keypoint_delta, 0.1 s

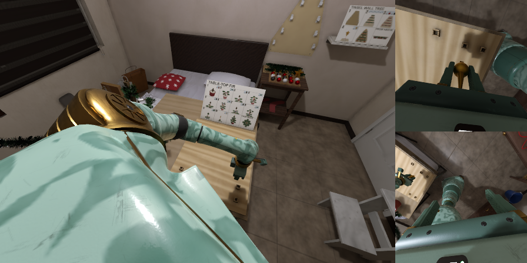R 398 170 -96, 0 100 0, 56 0 -83, 110. L 195 674 315, 2 100 0, -34 1 -94, 32. Base. Head 56 49. Camera 819, 0 75 66, 100 0 0

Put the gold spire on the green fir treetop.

R499500500501499500501499500 L465453520508499528486500469
